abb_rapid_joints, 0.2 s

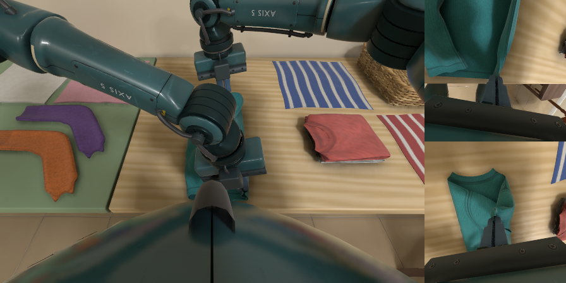R joints 100 6 -104 67 -80 91 -126, 522 -35 86, -2 -18 -98, 9 -98 17, 3. L joints 102 14 -106 123 -94 55 -72, 288 -61 48, 0 -32 -95, -2 -95 32, 3. Torso joints 304. Base. Head 0 52. Camera 104 0 425, 62 0 -79, 0 -100 0
T_ROB_R: MoveAbsJ [100.0,6.3,-104.1,67.4,-79.9,91.4,-125.7], vmax, fine, tool0;
T_ROB_R: g_MoveTo 2.7;
T_ROB_L: MoveAbsJ [101.7,13.9,-106.5,122.6,-94.0,55.0,-71.7], vmax, fine, tool0;
T_ROB_L: g_MoveTo 2.6;
Set_torso [303.8];
Set_base [0.0,0.0,0.0];
Set_head [-0.1,51.9];

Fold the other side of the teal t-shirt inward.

T_ROB_R: MoveAbsJ [98.4,1.9,-104.7,63.7,-81.1,91.5,-130.0], vmax, fine, tool0;
T_ROB_R: g_MoveTo 4.8;
T_ROB_L: MoveAbsJ [100.5,16.4,-107.5,124.1,-96.8,52.9,-71.8], vmax, fine, tool0;
T_ROB_L: g_MoveTo 3.9;
Set_base [-0.2,-0.2,0.0];
Set_head [0.0,51.9];
